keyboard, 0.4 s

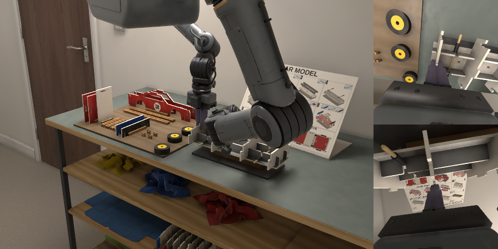R 217 490 1180, 48 49 73, -83 0 55, 0. L 53 514 1307, 0 100 0, 79 0 -61, 4. Base. Camera 610, 0 37 93, 100 0 0

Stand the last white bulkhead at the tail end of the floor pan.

L> a1 f1 z14
